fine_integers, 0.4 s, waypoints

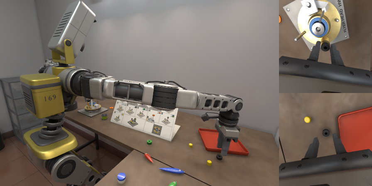R 356 -682 55, 0 0 -100, 88 47 0, 39. L 298 243 84, 0 0 -100, -87 50 0, 28. Base. Camera -273 -723 453, 75 60 -28, 63 -78 1
35635,-68155,5475,-16198,-26907,43,3942,29830,24288,8432,15710,-27203,-54,2849,0,0,0

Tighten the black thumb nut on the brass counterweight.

35623,-68163,5475,-16201,-26907,41,3942,29800,24319,8427,25814,-17888,49,2849,-2,2,2
